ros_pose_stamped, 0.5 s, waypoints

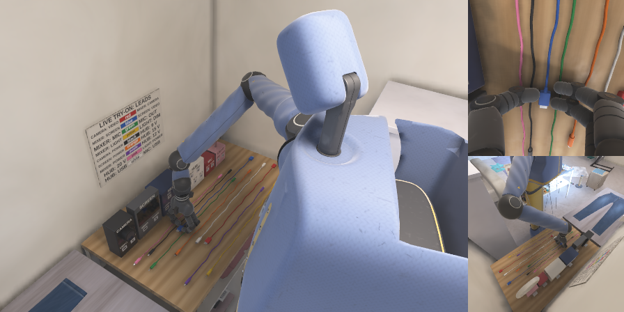R 561 -432 7, 2 5 -100, -97 23 -1, 20, tips 0 -22 159, 15 22 160, -15 19 160. Base. Camera 96 514 1234, 19 -76 -61, -96 -28 4
pose: {position: {x: 0.5613, y: -0.4323, z: 0.0068}, orientation: {x: -0.619, y: 0.785, z: 0.011, w: 0.023}}
gripper: {position: 0.0199}
thumb: {thumb_x: 0.0000, thumb_y: -0.0220, thumb_z: 0.1585}
index: {index_x: 0.0152, index_y: 0.0220, index_z: 0.1602}
middle: {middle_x: -0.0152, middle_y: 0.0187, middle_z: 0.1603}
base: {forward: 0.0000, left: 0.0000, turn_left: 0.000}

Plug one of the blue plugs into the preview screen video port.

pose: {position: {x: 0.5611, y: -0.4328, z: 0.0062}, orientation: {x: -0.619, y: 0.785, z: 0.011, w: 0.024}}
gripper: {position: 0.0148}
thumb: {thumb_x: 0.0000, thumb_y: -0.0225, thumb_z: 0.1585}
index: {index_x: 0.0152, index_y: 0.0130, index_z: 0.1601}
middle: {middle_x: -0.0152, middle_y: 0.0162, middle_z: 0.1594}
base: {forward: 0.0000, left: -0.0001, turn_left: 0.000}
